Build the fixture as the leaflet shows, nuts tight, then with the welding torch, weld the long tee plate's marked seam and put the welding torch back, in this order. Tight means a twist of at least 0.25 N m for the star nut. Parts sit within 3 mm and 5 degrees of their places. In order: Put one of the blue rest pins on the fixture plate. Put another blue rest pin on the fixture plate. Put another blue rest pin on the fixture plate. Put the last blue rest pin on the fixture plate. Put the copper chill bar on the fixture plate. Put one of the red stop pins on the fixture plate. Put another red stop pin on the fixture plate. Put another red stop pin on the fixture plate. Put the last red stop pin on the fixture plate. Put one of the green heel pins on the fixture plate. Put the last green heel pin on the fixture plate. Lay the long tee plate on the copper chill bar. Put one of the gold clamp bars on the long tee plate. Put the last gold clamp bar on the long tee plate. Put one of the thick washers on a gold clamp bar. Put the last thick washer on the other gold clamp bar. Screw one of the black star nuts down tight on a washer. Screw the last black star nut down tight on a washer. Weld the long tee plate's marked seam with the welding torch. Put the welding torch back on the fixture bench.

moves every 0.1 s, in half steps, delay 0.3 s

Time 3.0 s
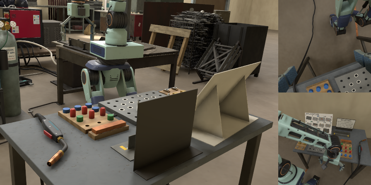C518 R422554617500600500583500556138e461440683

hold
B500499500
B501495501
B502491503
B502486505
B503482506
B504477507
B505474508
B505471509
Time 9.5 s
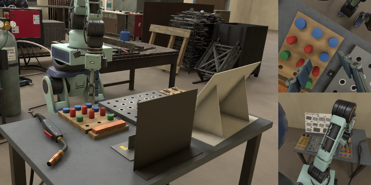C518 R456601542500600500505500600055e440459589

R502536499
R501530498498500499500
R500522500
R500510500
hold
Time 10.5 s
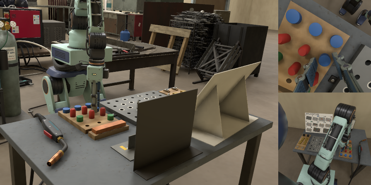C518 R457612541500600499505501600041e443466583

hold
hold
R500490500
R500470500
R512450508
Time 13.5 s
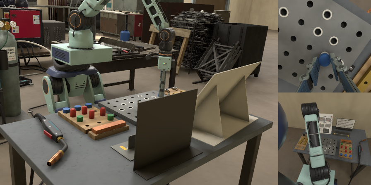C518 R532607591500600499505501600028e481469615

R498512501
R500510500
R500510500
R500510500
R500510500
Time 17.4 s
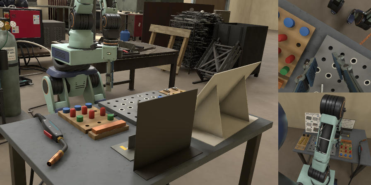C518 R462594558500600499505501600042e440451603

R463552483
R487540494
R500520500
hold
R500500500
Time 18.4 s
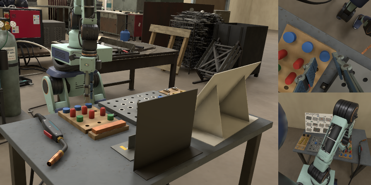C518 R448605551500600499505501600043e436457591

R500522500500498500500
R500510500
hold
hold
R499500502500500500460
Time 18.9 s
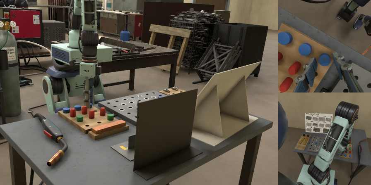C518 R448612551500600499504501600042e438462586

R500500500500500500460
R500500500500500500460
R500500500500500500464
hold
hold
R500494500
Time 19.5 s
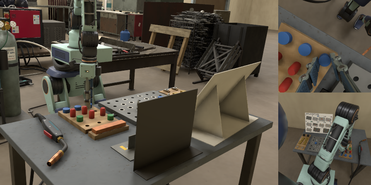C518 R448612551500600499504501600029e438462586

R500476500
R505454504
R525436516
R549434531
R572460546502500501500
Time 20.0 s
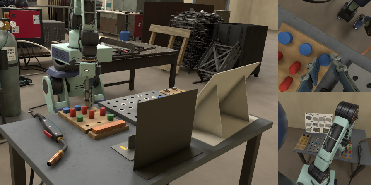C518 R448607552500600499504501600028e436458590

R587486557
R595500561
R593500561e551498532
R591500560e549500533
R593500561
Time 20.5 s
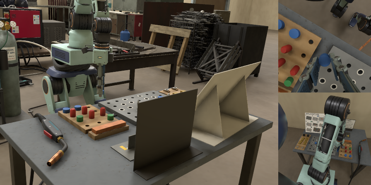C518 R468598565499600500504500600028e445452603

R595500561
R595498559
R593500561
R593500561
R593500561
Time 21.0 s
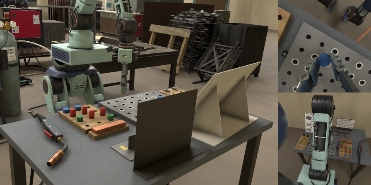C518 R491598580499600500504501600028e458453612

R589504558
R584514554
R570528546
R542540527
R514538508
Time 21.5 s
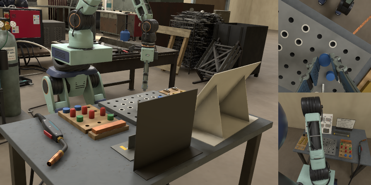C518 R515599596499600500504500600028e471458620

R502522501
hold
hold
hold
R501500498
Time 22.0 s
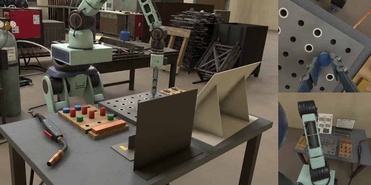C518 R523607601500600500504500600028e478463620

R501504498
R501510498
R501512498
R501510498
R500510500
R500512500
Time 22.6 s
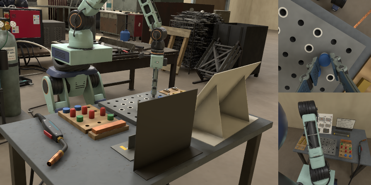C518 R523608601500600500504500600028e479465619

R500512500
R500510500
R500506500
hold
hold
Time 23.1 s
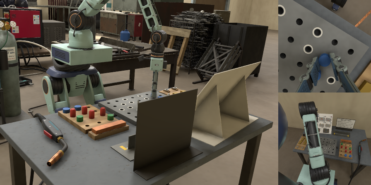C518 R523611601500600500504500600028e481467618

R500504500500500500511
hold
hold
hold
R500494500
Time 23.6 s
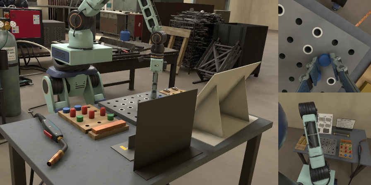C518 R523612601500600500504500600040e481467618

R500478500
R495456496
R475438484
R455434468500500500503
R431458452
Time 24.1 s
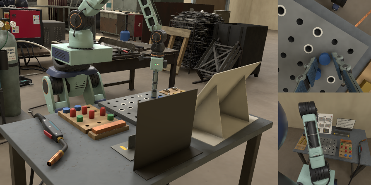C518 R523607600500600500504500600040e478464619

R414484444
R407498439
R409502440
R409502440
R408500437e460492474
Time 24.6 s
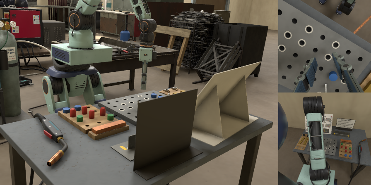C518 R504598587501600500504500600043e462455615

R406498437e459492475
R410500438
R408502437
R406500437
R410500438
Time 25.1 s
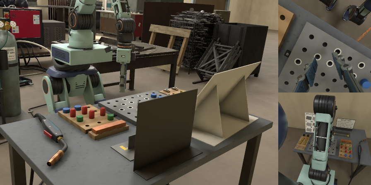C518 R477598569501600500504500600043e450453606

R408500437
R407500439
R408502437
R412510439
R423520448
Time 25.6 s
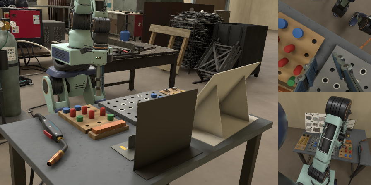C518 R454598554500600500504500600043e438453598

R451532467
R479538486
R497524497
R500508500
hold
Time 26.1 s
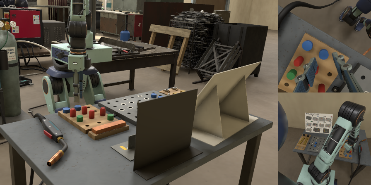C518 R438604542500600500504500600043e430459587

R500500500500502500500
R500504500
R500518500
R501532502
R502532501
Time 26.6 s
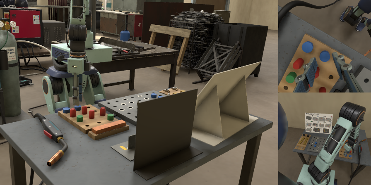C518 R438606542500600500505500600043e430460587

R500522500
R500510500
hold
hold
R500500500498500499460
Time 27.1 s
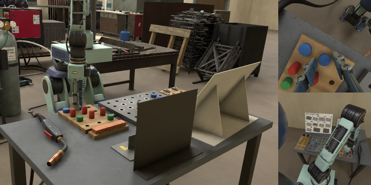C518 R438612542500600500505500600043e431464582

R500500500498500499460
R500500500500500500460
R500500500500500500466
hold
hold
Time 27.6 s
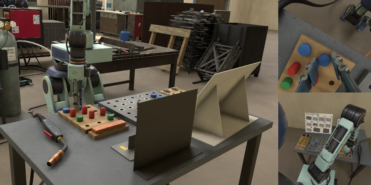C518 R438612542500600499505501600029e431464582

R500496500
R500478500
R504456501
R517434505
R539424509
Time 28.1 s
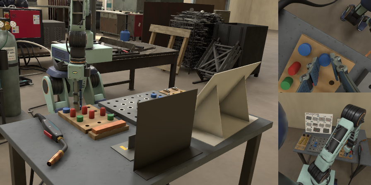C518 R438610542500600499505501600028e430462584

R570444518502500501500
R591474525
R603492526
R604496529
R602498528
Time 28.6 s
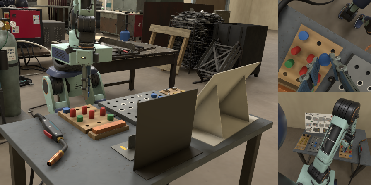C518 R452596546500600499505501600028e436454596

R605500527e554508514
R605502527
R598506527
R587526523
R568544516
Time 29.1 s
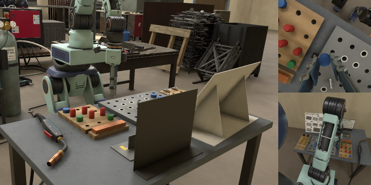C518 R480595554500600500505500600028e450456600

R539550509
R513542504
R500522500
R498506499
hold
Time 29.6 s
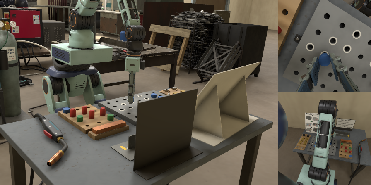C518 R495606558500600500505500600028e462464597

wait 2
R500504500
R500508500
R501512498
R500512500
R500512500
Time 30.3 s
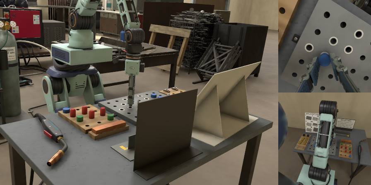C518 R495607558500600500505500600028e462465596

R500510500
R500510500
R500510500
R500510500
hold
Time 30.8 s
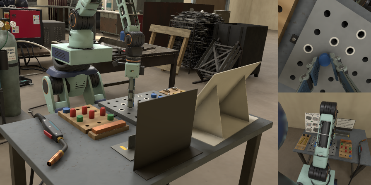C518 R495610558500600500505500600028e463467594

hold
R500504500500500500511
hold
hold
hold
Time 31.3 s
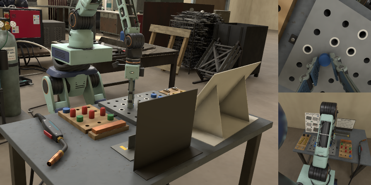C518 R495612558500600499505501600028e464467594

R500492500
R500476500
R494456498
R481432492
R462424487500500500503
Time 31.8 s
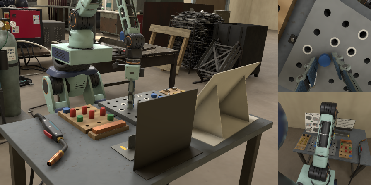C518 R495611558500600499505501600040e463466595

R433442478
R412472468
R402492465
R398498464
R400500464
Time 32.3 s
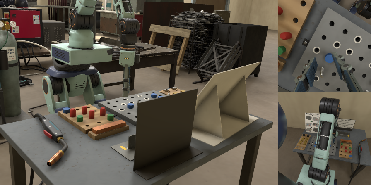C518 R484595554501600499505501600043e450456599

R399500462
R398500464
R398500464
R398500464
R404506465
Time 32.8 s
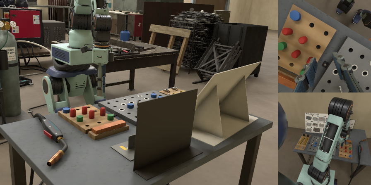C518 R457595544501600499505501600043e436455594

R412526468e470520468
R430546475
R461550484
R485540494499500502500
R498520499
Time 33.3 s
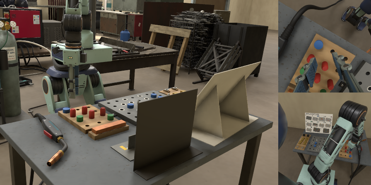C518 R431598534501600500505500600043e426459587

hold
hold
R500500500
R500506500
R500522500
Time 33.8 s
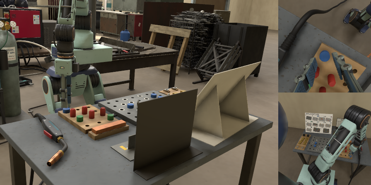C518 R428605533500600500505500600043e425462583

R500534500
R500532500
R500522500
R500510500
R500502500
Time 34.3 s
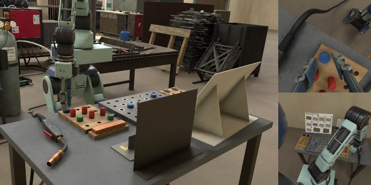C518 R428610533500600500505500600043e425466579

R500500500500500500460
R500500500500500500460
R500500500500500500460
R500500500500500500467
hold
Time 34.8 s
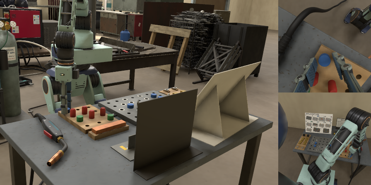C518 R428612533500600500505500600032e425467578

hold
hold
R500486500
R499468502
R508444507
